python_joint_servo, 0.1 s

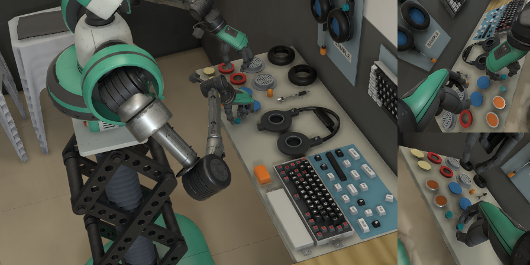R joints 34 35 -66 121 18 -72 44, 370 5 23, 0 0 -100, 87 50 0, 26, tips 15 26 124, 24 67 126, 6 68 126, -10 40 66, -22 39 59. L joints 46 60 -54 129 52 -65 28, 415 122 131, 0 1 -100, -82 57 0, 26, tips 15 -26 125, 24 -68 125, 6 -67 125, -10 -40 66, -21 -40 59. Torso joints 327. Base. Camera -58 -1369 1249, 16 73 -66, 95 -29 -9
right.servo_j([0.595, 0.606, -1.157, 2.114, 0.313, -1.249, 0.768])
right.gripper.move(0.026)
right.move_thumb(0.015, 0.026, 0.124)
right.move_index(0.024, 0.067, 0.126)
right.move_middle(0.006, 0.068, 0.126)
right.move_ring(-0.010, 0.040, 0.066)
right.move_little(-0.022, 0.039, 0.059)
left.servo_j([0.805, 1.048, -0.945, 2.251, 0.912, -1.140, 0.487])
left.gripper.move(0.026)
left.move_thumb(0.015, -0.026, 0.125)
left.move_index(0.024, -0.068, 0.125)
left.move_middle(0.006, -0.067, 0.125)
left.move_ring(-0.010, -0.040, 0.066)
left.move_little(-0.021, -0.040, 0.059)
torso.move(0.327)
base.move(0.000, 0.000, 0.000)

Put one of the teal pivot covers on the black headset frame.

right.servo_j([0.600, 0.610, -1.175, 2.102, 0.305, -1.230, 0.780])
right.move_thumb(0.014, 0.026, 0.124)
right.move_middle(0.006, 0.068, 0.125)
right.move_ring(-0.010, 0.040, 0.065)
right.move_little(-0.021, 0.039, 0.059)
left.servo_j([0.804, 1.047, -0.946, 2.250, 0.911, -1.139, 0.486])
left.move_index(0.024, -0.067, 0.125)
left.move_ring(-0.010, -0.041, 0.066)
